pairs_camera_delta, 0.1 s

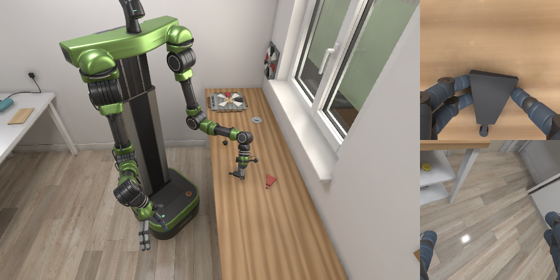R -223 398 948, 32 95 2, -33 13 -93, 126, tips 0 -75 146, 12 74 147, -12 74 147. L 188 199 1379, -1 73 68, -7 68 -73, 46, tips 0 34 146, 12 -31 147, -12 -26 147. Base. Camera 1092, 1 -74 -67

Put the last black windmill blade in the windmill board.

R: position x=+0 y=+0 z=+0 thumb thumb_x=+0 thumb_y=+0 thumb_z=+0 index index_x=+0 index_y=+0 index_z=+0 middle middle_x=+0 middle_y=+0 middle_z=+0 | L: position x=+0 y=+2 z=+3 rotation rx=+0.6 ry=-0.1 rz=+0.0 grip=-16 thumb thumb_x=+0 thumb_y=-7 thumb_z=-2 index index_x=+0 index_y=+5 index_z=-1 middle middle_x=+0 middle_y=+3 middle_z=-1 | base forward=+0 left=+0 turn_left=+0.0
